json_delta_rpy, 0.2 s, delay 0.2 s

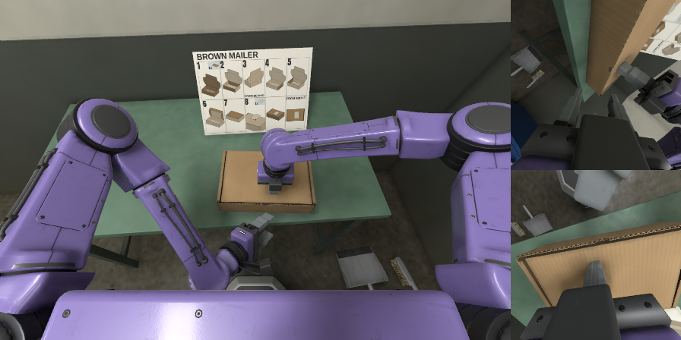R 420 -53 909, 0 1 -100, 3 100 1, 0. L 299 -32 919, 64 -59 -48, 59 -2 81, 49. Base. Head 0 58. Camera 117 0 1514, 52 0 -85, 0 -100 0

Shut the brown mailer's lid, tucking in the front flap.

{"right": {"position": {"x": 0.1, "y": -0.2, "z": 19.6}, "rotation": {"roll": 0.0, "pitch": 0.2, "yaw": 0.5}}, "left": {"position": {"x": 3.2, "y": 32.8, "z": -7.8}, "rotation": {"roll": 0.5, "pitch": -0.5, "yaw": 1.0}}}
